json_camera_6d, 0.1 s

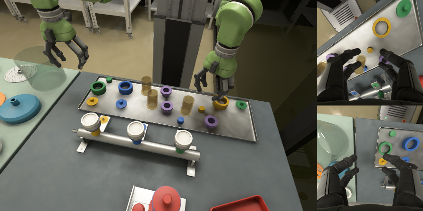R -311 -156 605, -4 65 76, 100 9 -3, 60, tips 18 -38 146, 18 38 146, -18 38 147, -18 -38 146. L 180 -52 596, -5 65 76, 71 55 -43, 44, tips 19 30 147, 18 -30 146, -18 -30 146, -18 30 146. Base. Camera 518, 4 -65 -76
{"right": {"position": [-0.311, -0.156, 0.605], "rotation": [0.085, -0.756, 0.649, 0.996, 0.090, -0.026], "gripper": 0.060, "thumb": [0.018, -0.038, 0.146], "index": [0.018, 0.038, 0.146], "middle": [-0.018, 0.038, 0.147], "ring": [-0.018, -0.038, 0.146]}, "left": {"position": [0.180, -0.052, 0.596], "rotation": [0.698, -0.518, 0.495, 0.715, 0.552, -0.429], "gripper": 0.044, "thumb": [0.019, 0.030, 0.147], "index": [0.018, -0.030, 0.146], "middle": [-0.018, -0.030, 0.146], "ring": [-0.018, 0.030, 0.146]}, "base": [0.000, 0.000, 0.000]}

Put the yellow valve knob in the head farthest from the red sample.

{"right": {"position": [-0.311, -0.155, 0.605], "rotation": [0.085, -0.757, 0.648, 0.996, 0.089, -0.027], "gripper": 0.061, "thumb": [0.018, -0.038, 0.146], "index": [0.018, 0.038, 0.146], "middle": [-0.018, 0.038, 0.147], "ring": [-0.018, -0.039, 0.146]}, "left": {"position": [0.183, -0.050, 0.603], "rotation": [0.703, -0.518, 0.487, 0.710, 0.553, -0.436], "gripper": 0.044, "thumb": [0.019, 0.030, 0.147], "index": [0.018, -0.031, 0.146], "middle": [-0.018, -0.030, 0.146], "ring": [-0.018, 0.031, 0.146]}, "base": [0.000, 0.000, 0.000]}
